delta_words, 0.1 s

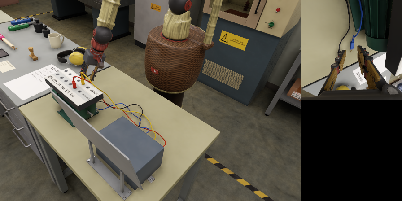R -291 672 927, -37 93 -1, -78 -32 -54, 36. Camera 757, 5 65 76, 100 -7 0

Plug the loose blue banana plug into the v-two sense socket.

R left 10 down 27 near 7 tipaway 6 tipleft 2
